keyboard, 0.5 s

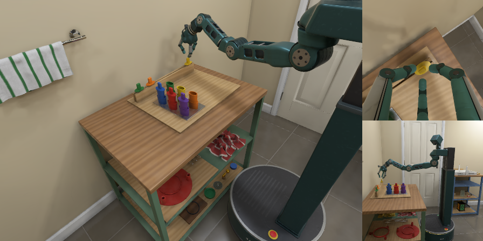R 10 533 1283, -10 95 30, 94 19 -30, 32, tips 0 -25 153, 21 12 152, -21 12 153. Base. Camera 679, -4 65 76, 100 6 0

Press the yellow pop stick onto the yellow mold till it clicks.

> f36 s1 q1 x6 thumb 0 3 -1 index -2 -2 -1 middle 3 -2 0
